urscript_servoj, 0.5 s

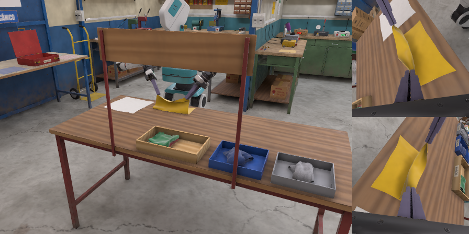R joints 66 33 -70 116 63 -65 -36, 464 35 909, 31 57 -76, 82 24 52, 2. L joints 49 81 -53 114 105 -54 -86, 461 262 908, 34 -56 -76, -83 19 -52, 3. Torso joints 318. Base. Camera 2105 992 1523, -82 -41 -39, -44 90 0
servoj([1.1468, 0.5748, -1.2194, 2.0180, 1.0941, -1.1311, -0.6232]) # right
rq_move(251) # right
servoj([0.8576, 1.4114, -0.9199, 1.9963, 1.8256, -0.9422, -1.5078]) # left
rq_move(249) # left
set_torso([0.318])
set_base([0.000, 0.000, 0.0000])

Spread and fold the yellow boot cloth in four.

servoj([1.0916, 0.6530, -1.2507, 2.1005, 1.0860, -1.0186, -0.8272]) # right
rq_move(245) # right
servoj([0.7565, 1.5130, -0.9362, 2.0276, 1.9991, -0.8348, -1.8985]) # left
rq_move(243) # left
set_base([0.000, 0.000, 0.0001])
